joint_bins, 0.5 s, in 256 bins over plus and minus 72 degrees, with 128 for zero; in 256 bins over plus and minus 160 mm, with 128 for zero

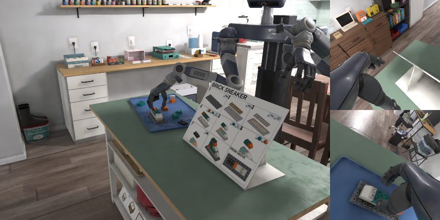R joints -44 58 73 92 -45 -67 -16, 585 -245 78, 6 1 -100, 91 -40 5, 36, tips 15 22 124, 24 73 125, 7 73 125, -10 42 57, -22 41 52. L joints 76 87 -49 117 62 -108 86, 441 369 316, 33 -17 -93, -56 -83 -5, 96, tips 15 12 123, 21 -106 124, 4 -106 125, -13 -107 122, -28 -104 102. Torso joints 530. Base. Camera 1365 814 569, -58 -73 -36, -78 62 -1

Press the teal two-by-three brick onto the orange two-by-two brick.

140 125 141 147 153 140 129 104 128 130 128 128 127 128 127 127 128 128 127 133 128 128 132 128 128 128 128 128 128 128 255 128 128 128 128 128 128 128 128 128 128 128 128 128 128 128 128 128 128 128
